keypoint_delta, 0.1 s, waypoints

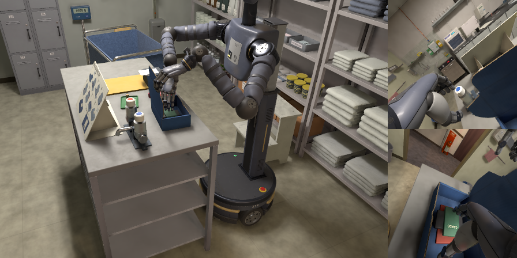R -99 828 1516, 0 100 5, -4 5 -100, 96, tips 15 -12 123, 21 105 124, 4 105 125, -13 106 122, -27 101 104. L -118 640 1302, -29 95 -10, 89 31 32, 52, tips 15 -13 124, 21 -80 126, 3 -81 125, -13 -81 122, -27 -83 109. Base. Camera 1748, 1 55 84, 100 -2 0

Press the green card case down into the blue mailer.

R500501499498499500501499500t500500500i500500500m500501500r500499500l499503498 L499500500498498498505502502t500500500i500500500r500500500l500500500 B500500500
